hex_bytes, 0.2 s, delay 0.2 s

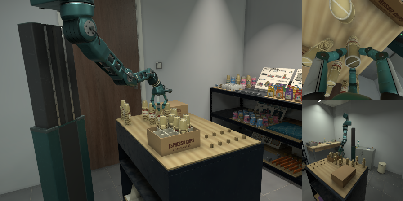R 36 362 1397, -1 100 0, -91 -1 -41, 37, tips 0 -27 153, 23 14 152, -24 14 152. Base. Camera 534, -1 22 98, 100 5 0

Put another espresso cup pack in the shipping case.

9F58087097FD7E4855D9D80081C7F37D17E27E98247E37E4800800800
